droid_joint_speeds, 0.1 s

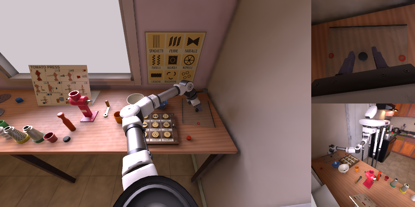R joints -23 79 85 81 84 63 33, 812 -306 55, 4 -58 -82, -100 -7 0, 45. Torso joints 671. Base. Head 0 43. Camera 253 0 608, 73 0 -68, 0 -100 0

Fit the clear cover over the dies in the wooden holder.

[0.01, -0.03, 0.00, -0.09, -0.01, 0.00, 0.08, 0.59, 0.000, 0.000, 0.000, 0.00, 0.00, 0.00]
